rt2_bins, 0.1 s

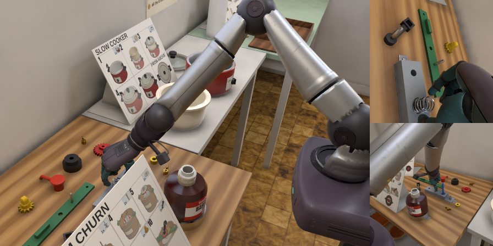R 618 81 58, 14 -15 -98, 72 69 0, 20, tips 15 22 124, 15 71 126, 7 44 74, -10 41 66, -22 39 60. Base. Camera 250 776 795, 21 -80 -56, -95 -30 7

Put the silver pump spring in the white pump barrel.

0 128 128 128 128 128 128 222 128 128 128 128 128 128 128 128 128 128 128 128 128 128 128 128 128 128
